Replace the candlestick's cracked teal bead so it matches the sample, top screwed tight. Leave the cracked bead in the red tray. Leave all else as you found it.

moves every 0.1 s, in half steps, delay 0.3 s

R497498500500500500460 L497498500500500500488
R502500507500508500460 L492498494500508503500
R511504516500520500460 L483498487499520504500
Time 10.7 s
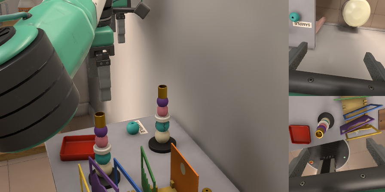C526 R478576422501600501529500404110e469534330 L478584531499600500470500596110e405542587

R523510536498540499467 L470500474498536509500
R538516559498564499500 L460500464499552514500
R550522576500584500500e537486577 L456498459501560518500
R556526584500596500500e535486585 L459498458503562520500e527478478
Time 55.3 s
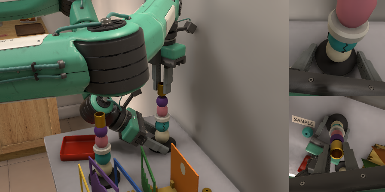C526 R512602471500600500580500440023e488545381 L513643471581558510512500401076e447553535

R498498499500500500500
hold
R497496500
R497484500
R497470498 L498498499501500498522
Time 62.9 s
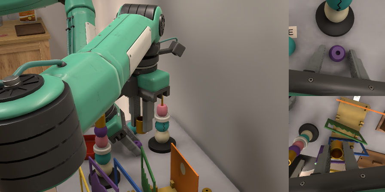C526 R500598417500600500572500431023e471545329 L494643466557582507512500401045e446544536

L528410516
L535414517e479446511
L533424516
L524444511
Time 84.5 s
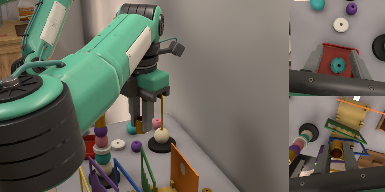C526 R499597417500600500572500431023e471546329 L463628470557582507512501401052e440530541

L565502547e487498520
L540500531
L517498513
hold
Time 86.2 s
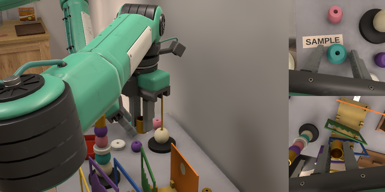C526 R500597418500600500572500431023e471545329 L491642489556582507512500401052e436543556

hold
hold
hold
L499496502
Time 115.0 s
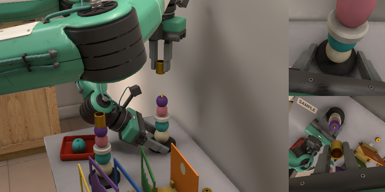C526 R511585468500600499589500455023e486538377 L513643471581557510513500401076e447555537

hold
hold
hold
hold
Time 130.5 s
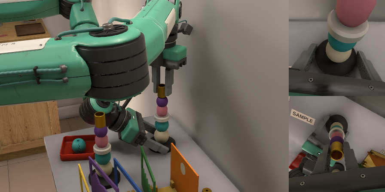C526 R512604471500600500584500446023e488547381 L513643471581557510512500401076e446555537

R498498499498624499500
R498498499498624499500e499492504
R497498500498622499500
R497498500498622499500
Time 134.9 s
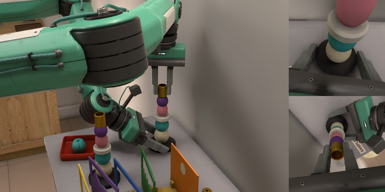C526 R512604471500600500400500509023e487542381 L513643471581558510513499401076e446556537

R499498502
R497498500500500500500
hold
hold
hold
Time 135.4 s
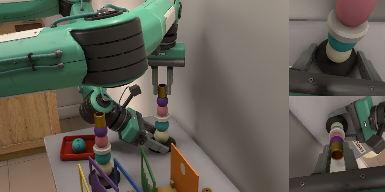C526 R512604471500600500400500510023e487542381 L513643471581558510513499401076e446556537

R499498502499490502511
R499498502497448500500
R499500502497404500500
R499500502500380500500
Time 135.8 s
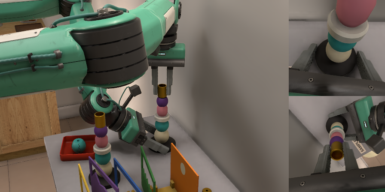C526 R512604471500600500400500509025e487542381 L513643471581557510513500401076e446556537

R499500502502376501500
R498498499502376501500e502510501
R498498499500376500500
R497496500500376500500
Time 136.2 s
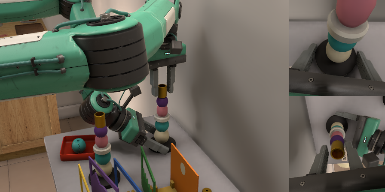C526 R512604471500600499411500454034e488544381 L513643471581557510512500401076e446555537

R497498500499376502500
R499498502500374503500
R499500502502376501500e500506503
R498500499500376500500
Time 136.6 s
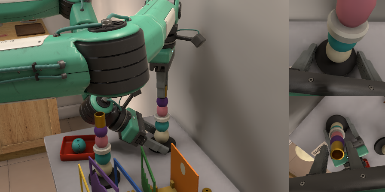C526 R512604471501600500491500400034e488546381 L513643471581557510512500401076e446555537

R498498499500384500466
R497498500500428500500
R497498500500486500500
R498498499500550500500
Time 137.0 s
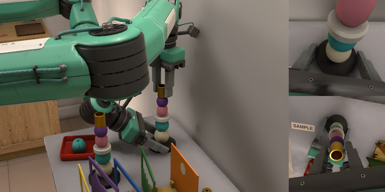C526 R512604471500600499572499431034e488547381 L513643471581557510512500401076e446556537

R498498499498596499500
R497498500498618499500
R497498500498624499500
R497498500498622499500e499490504
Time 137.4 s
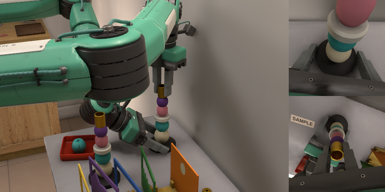C526 R512604471500600500576500435023e488548381 L513643471581557510512500401076e446556537

R497498500498622499500 L497498500
R497498500498624499500
R497498500498624499500
R497498500498624499500
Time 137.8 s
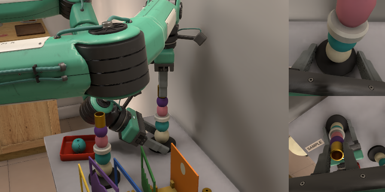C526 R512604471500600500489500401023e488546381 L513643471581557510512500401076e446556537

R497498500498624499500e498486509
R497500500498622499500
R499500502497614500500
R499500502497574500500
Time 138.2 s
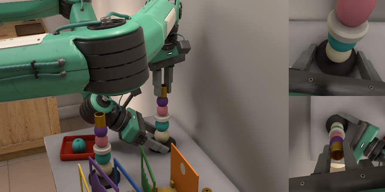C526 R512604471500600500416500446023e488545381 L513643471581557510512499401076e446555537

R499500502497522500511
R497500500500456500500
R497498500500404500500
R498496499500380500500
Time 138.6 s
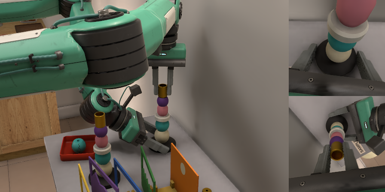C526 R512604471500600500400500508027e487542381 L513643471581558510512499401076e446555537

R497498500499376502500e501508506
R497500500499376502500
R497498500502374501500
R497498500502374501500
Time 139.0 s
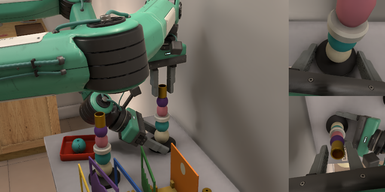C526 R512604471500600500417500445034e488544381 L513643471581557510512500401076e446556537

R498496499500376500500
R497498500500376500500e501504506
R497498500502376501500
R499498502502376501500
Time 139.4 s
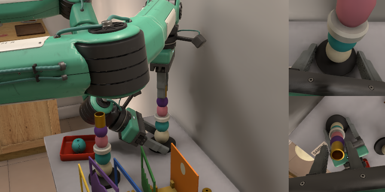C526 R512604471500600500492500400034e488546381 L513643471581557510512500401076e446556537

R498498499500384500466
R497498500500430500500
R497498500500486500500
R498498499498550499500
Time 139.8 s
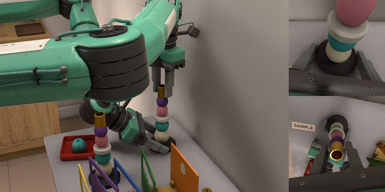C526 R512604471500600500565500424034e488547381 L513643471581557510512500401076e446556537

R498498499498596499500
R498498499498618499500
R497498500498622499500e500490507
R497498500498624499500
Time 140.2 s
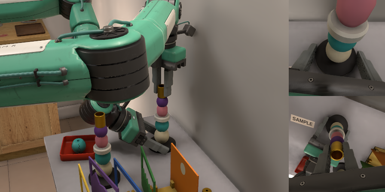C526 R512604471500600500569500428023e488548381 L513643471581557510512500401076e446556537

R497498500498622499500
R497498500498624499500
R497498500498624499500
R497498500498622499500e498486509
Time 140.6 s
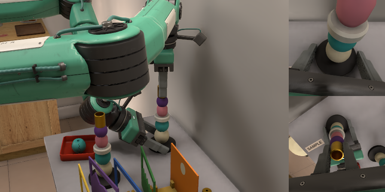C526 R512604471500600500489500401023e488546381 L513643471581557510512500401076e446556537

R497498500498622499500
R499500502497622500500
R499500502497616500500
R499500502498574499500
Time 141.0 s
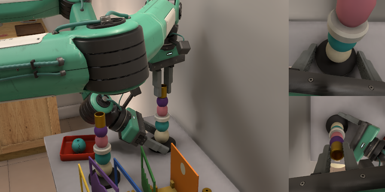C526 R512604471500600500416501446023e488544381 L513643471581557510512500401076e446556537

R497500500498528499500
hold
hold
R499500502499450502511
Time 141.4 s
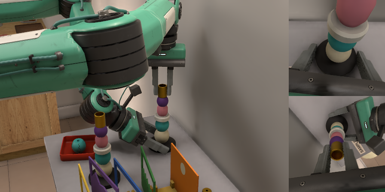C526 R512604471501600500400501509023e487542381 L513643471581558510512499401076e446556537

R499500502499400502500
R500498500500376500500e502510504
R498496499500374500500
R498498499500376500500
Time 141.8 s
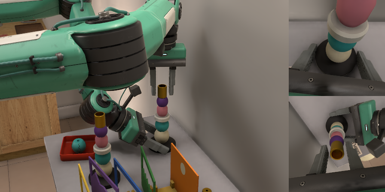C526 R512604471500600500400500497034e488543381 L513643471581557510512500401076e446556537

R497500500499376502500
R497498500500376503500
R497496500502374501500e502510504
R498498499502376501500
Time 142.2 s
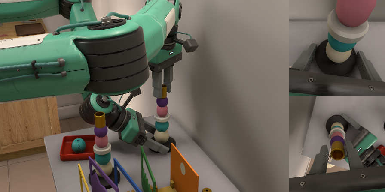C526 R512604471501600500449500414034e488545381 L513643471581557510512500401076e446555537

R497498500500376500500
R497500500500374500500
R497498500500384500466e501504506
R498498499500430500500
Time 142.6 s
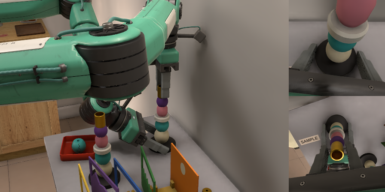C526 R512604471500600500535500406034e488547381 L513643471581557510512500401076e446555537

R498496499500486500500
R498496499500550500500
R498498499498598499500
R497498500498620499500
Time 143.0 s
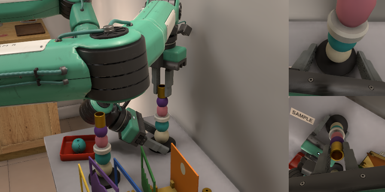C526 R512604471500600500585500447023e488548381 L513643471581557510512500401076e447555537

R497498500498622499500
R497498500498622499500
R497498500498622499500e498486506
R497498500498622499500
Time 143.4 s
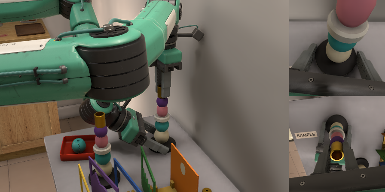C526 R512604471500600500532500405023e488548381 L513643471581557510512500401076e446555537

R499498502498624499500
R499498502498624499500
R499498502498622499500
R497498500498622499500
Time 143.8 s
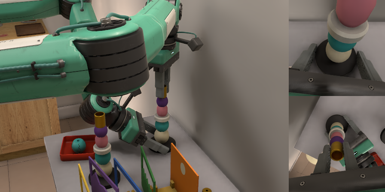C526 R512604471500600500447500415023e488545381 L513643471581557510512500401076e446556537

R497498500498616499500
R497498500498574499500
R499498502497520500511
R499498502497454500500
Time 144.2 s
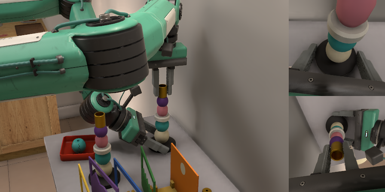C526 R512604471500600500401500487023e488544381 L513643471581558510512499401076e446556537

R499498502500404500500e502508507
R498498499500380500500
R498498499500376500500
R497500500499376502500
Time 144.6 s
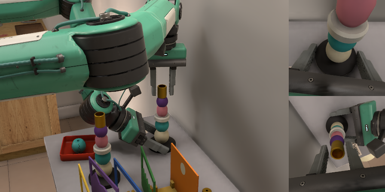C526 R512604471500600499401500486034e488543382 L513643471581557510512500401076e446556537

R497498500500376503500e501506506
R497498500502376501500
R498498499502376501500
R498498499500376500500
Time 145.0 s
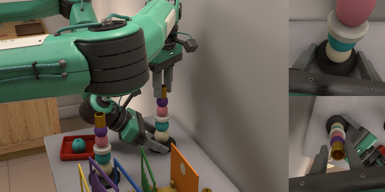C526 R512604471500600499449499414034e488546381 L513643471581557510512500401076e446555537

R497498500500374500500
R497498500500374500500
R497498500500386500466
R497498500500430500500
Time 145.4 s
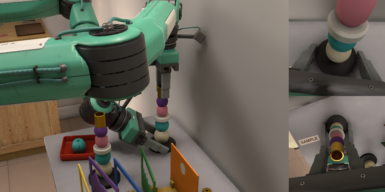C526 R512604471500600500535499406034e488547381 L513643471581557510512500401076e446555537

R497498500500484500500
R498498499500550500500e499490504
R498498499500596500500
R498498499500620500500
